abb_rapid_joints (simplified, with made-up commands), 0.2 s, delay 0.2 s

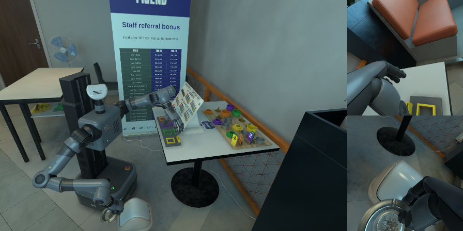R joints -28 53 6 128 61 -72 -20, 349 -370 408, -24 -12 -96, 75 60 -26, 0, tips 17 39 123, 24 57 123, 6 52 123, -14 43 56. L joints 100 47 -55 75 -96 85 -153, 588 -13 873, 0 0 -100, -91 41 0, 96, tips 17 13 122, 29 -106 123, 6 -107 125, -18 -107 121. Torso joints 259. Base. Camera 851 -926 1484, -24 85 -48, 95 29 5
T_ROB_R: MoveAbsJ [-28.0,53.2,5.8,127.8,61.5,-71.6,-20.4], v10, fine, tool0;
T_ROB_R: g_MoveTo 0.0;
T_ROB_R: Set_thumb [16.9,39.1,122.5];
T_ROB_R: Set_index [24.4,56.7,123.3];
T_ROB_R: Set_middle [5.6,51.9,123.3];
T_ROB_R: Set_ring [-13.6,43.2,56.0];
T_ROB_L: MoveAbsJ [100.5,47.3,-55.4,75.2,-96.1,84.6,-152.8], v10, fine, tool0;
T_ROB_L: g_MoveTo 96.0;
T_ROB_L: Set_thumb [16.9,12.6,122.0];
T_ROB_L: Set_index [29.1,-106.0,123.5];
T_ROB_L: Set_middle [5.6,-106.9,124.6];
T_ROB_L: Set_ring [-18.0,-107.0,121.0];
Set_torso [258.8];
Set_base [0.0,0.0,0.0];

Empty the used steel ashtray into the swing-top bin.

T_ROB_R: MoveAbsJ [-21.5,51.0,-0.3,129.7,54.3,-70.8,-10.0], v200, fine, tool0;
T_ROB_R: Set_thumb [17.2,53.2,117.3];
T_ROB_R: Set_index [24.4,53.5,122.2];
T_ROB_R: Set_middle [5.6,41.9,117.9];
T_ROB_R: Set_ring [-13.5,43.2,56.0];
